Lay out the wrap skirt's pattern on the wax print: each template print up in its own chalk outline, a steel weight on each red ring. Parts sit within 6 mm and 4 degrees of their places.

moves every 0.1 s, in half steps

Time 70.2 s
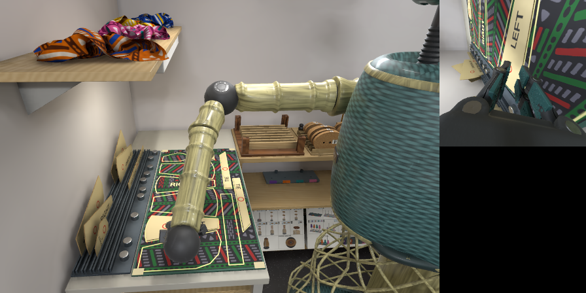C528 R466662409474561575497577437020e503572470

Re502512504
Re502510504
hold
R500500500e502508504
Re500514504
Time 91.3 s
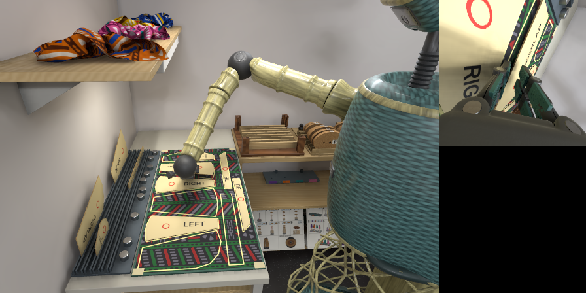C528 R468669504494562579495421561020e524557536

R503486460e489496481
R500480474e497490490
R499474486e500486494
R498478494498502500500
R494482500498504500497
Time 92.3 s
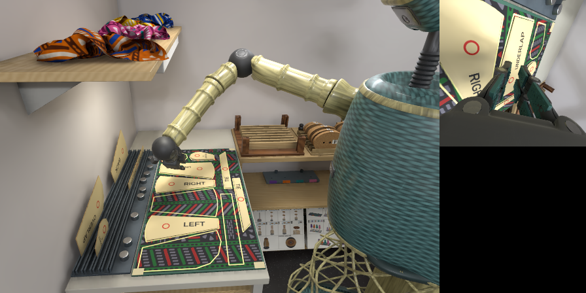C528 R456655501511574567513432573017e525555537

R420454524469548510500e503516512
R422456526471548512500e503518510
R422456528473548516500e500518506
R422456526473548518500e498516502
R422456524474548520500e498514500
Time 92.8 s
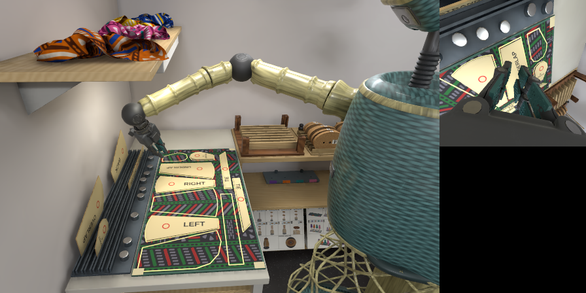C528 R437644508525589538549454574017e525560539

R424458524478548524500e496512500
R424460524480548527500e496512500
R424470520482548527500
R424480520484548529500
R424490520488548531500
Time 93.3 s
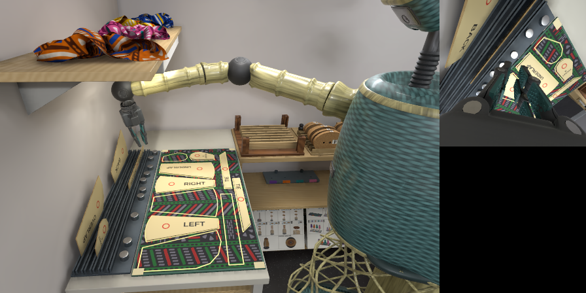C528 R414633515513599506588486546017e523564537

R426494520490548531500e496516500
R426498520492544529500e492518493
R426502518496538526500e487518481
R433504511498528520500
R441502505501516514500
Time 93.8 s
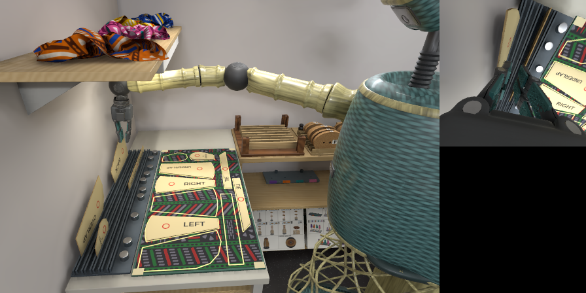C528 R394633520491600498599509511017e519568532

R460498503
R480500500502502504500
R490502497
R494500500502500500500
R496500498
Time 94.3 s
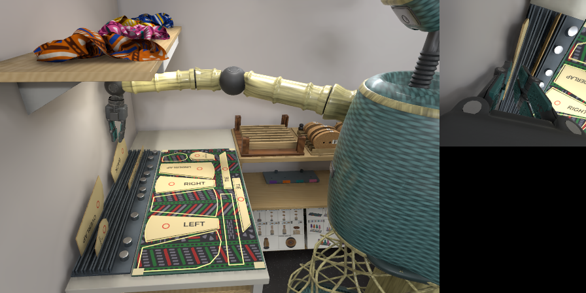C528 R388633521488599499599512507017e515571524

R496500496
hold
hold
hold
R500516500
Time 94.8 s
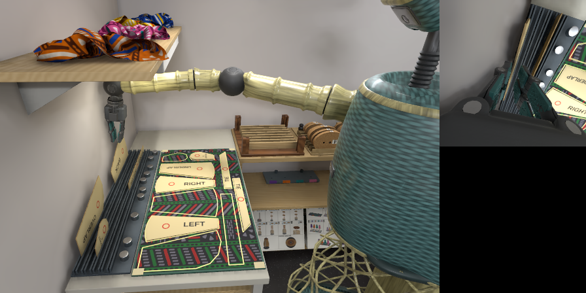C528 R388633520488599499599512508017e515571523

R500534500
R502542500
R502536500502500498500
R504524500
R502514496500500498500
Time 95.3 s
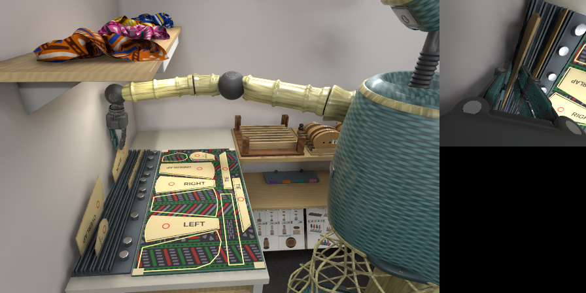C528 R388642521489599500599511508017e514575523

hold
hold
hold
R500500500500500500483
R500500500
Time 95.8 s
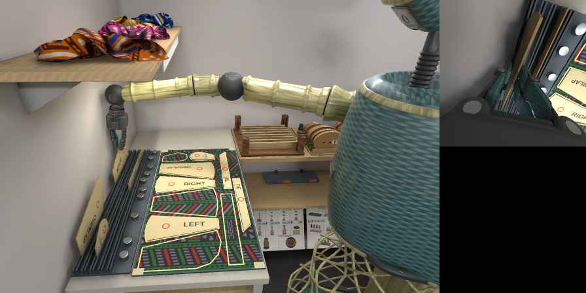C528 R388643521490599500599510508011e514575523

hold
hold
hold
hold
R500492500500502500500
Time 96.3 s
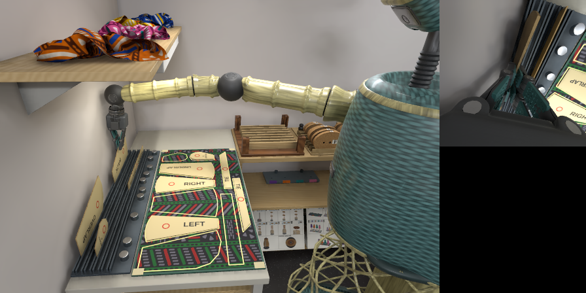C528 R389643521491600500599509508003e514576522

R504484500500502496500
R504474498500500494500
R504468498
R504470500
R502478502500502500500
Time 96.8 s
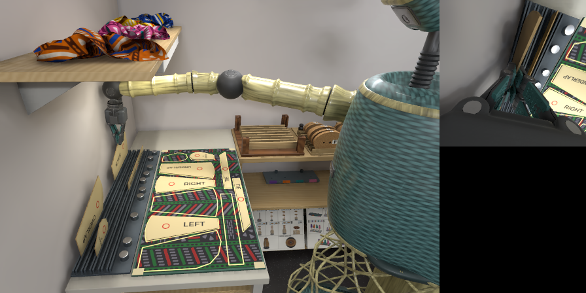C528 R389636521494600500599506508002e513573520

R500488498
R498492496
Re500506500
hold
hold
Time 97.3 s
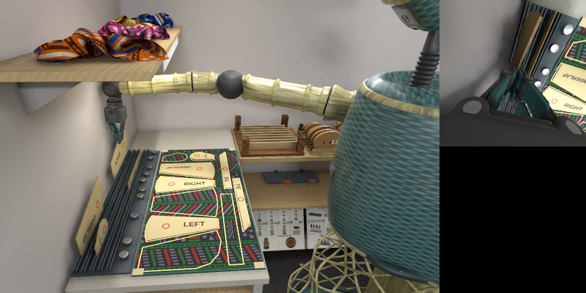C528 R389635521494600500600506507002e513573520

R500498500
hold
hold
hold
R500488500
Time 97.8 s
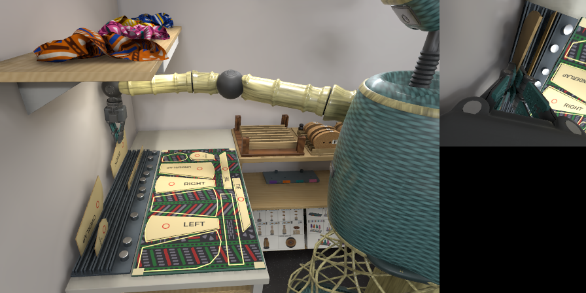C528 R389634521494600500600506507002e513573520

R502474498
R511464491
R520466479500502498500
R533478464500508494500
R544494447501518488500
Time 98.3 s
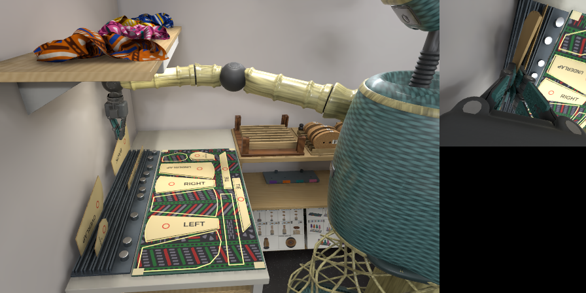C528 R393628516495600500600505505002e516566524

R551498436497532482500
R554498430496542476500e498498494
R553500438494550471500
R552504444490554469500
R556506448488556471500
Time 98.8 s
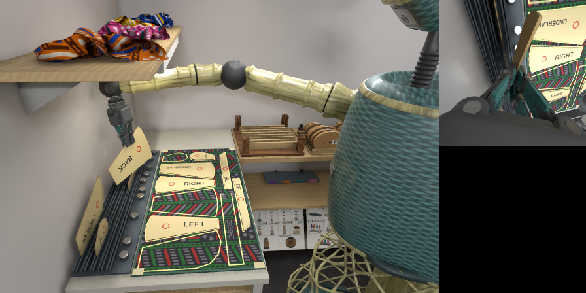C528 R409628499517598492590481461002e516564525

R560508448486554471500
R566510455482554473500e522518548
R569514461478554474500e537524571
R579522466476556478500e551526594
R585526468473556480500e564530605
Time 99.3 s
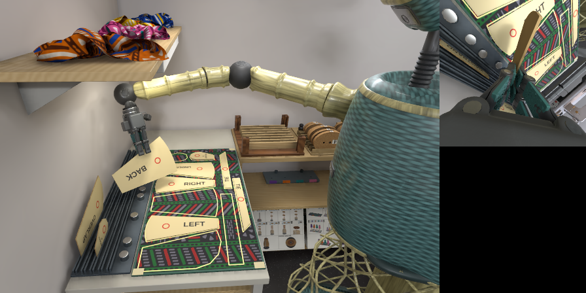C528 R428633487527589464555455429002e524568541

R593532467471554482500e580534612
R601540468469554484500e593544618
R609546466469556488500e607548619
R613546465469556490500e620546614
R615546463468552494500e622546602
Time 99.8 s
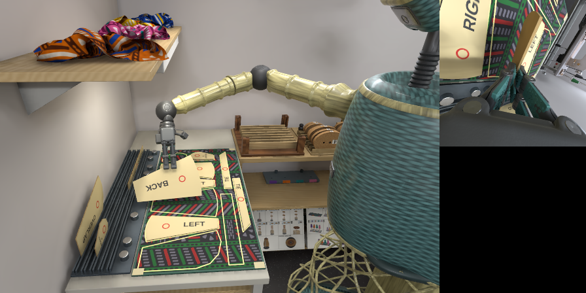C528 R456645478509573432511432428002e550578571

R607544462470546498500e614542583
R587540469476536498500e590534559
R560532479484524499500
R531520486492514499500
R510508495
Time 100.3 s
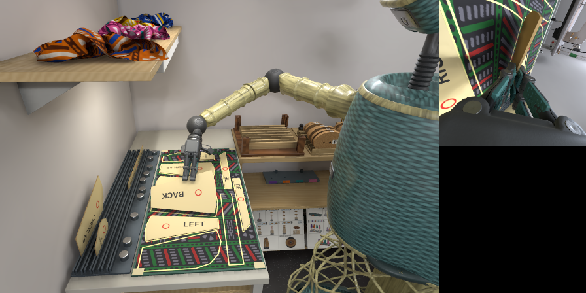C528 R473653471491562422494422438002e571585585

hold
R500502500
hold
R500500498
R498500496
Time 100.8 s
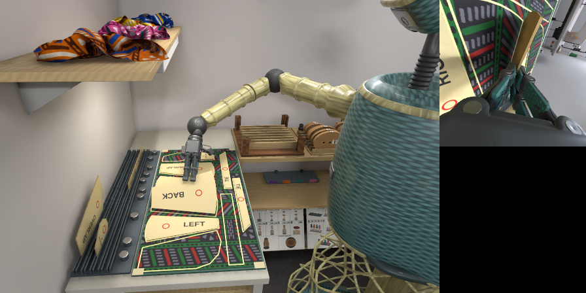C528 R473653471491562422494422438002e571585585

hold
hold
R500498500
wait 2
R502504498498500500500
R502508498
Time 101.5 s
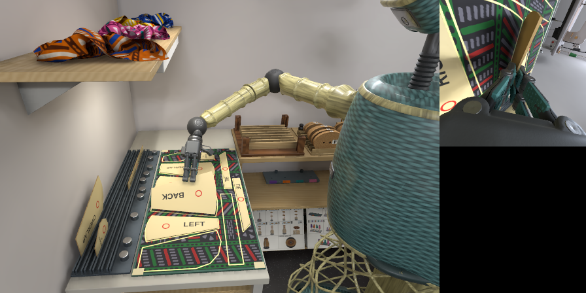C528 R473654471491562422494421439002e571586585

R500508498
R500506498500500500514
hold
hold
hold
